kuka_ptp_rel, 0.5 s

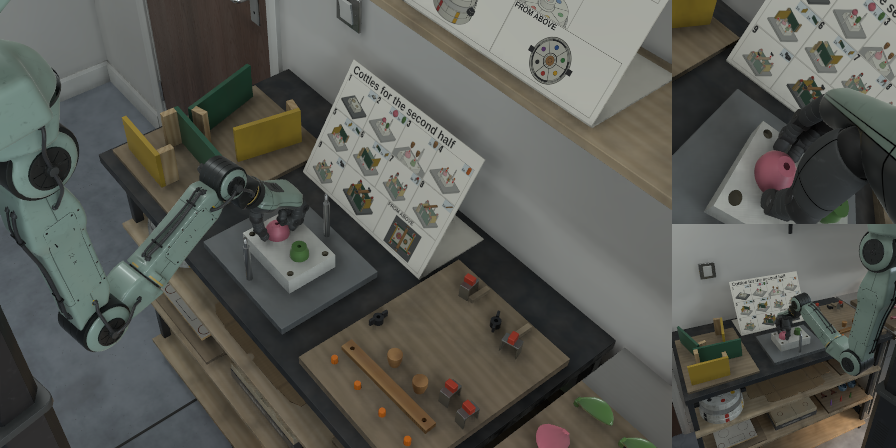R joints 0 -3 117 -7 -78 10, 549 -5 79, 0 0 -100, 98 -19 0, 44, tips 19 23 148, 31 87 150, 8 87 150, -14 52 68. Torso joints 764. Camera -315 -942 1434, 51 46 -73, 67 -75 0

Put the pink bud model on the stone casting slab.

GRIP(51.5)
SET_thumb({thumb_x -1.3, thumb_y -15.9, thumb_z 2.1})
SET_index({index_x 0.4, index_y 9.8, index_z 0.8})
SET_middle({middle_x 0.0, middle_y 9.5, middle_z 1.0})
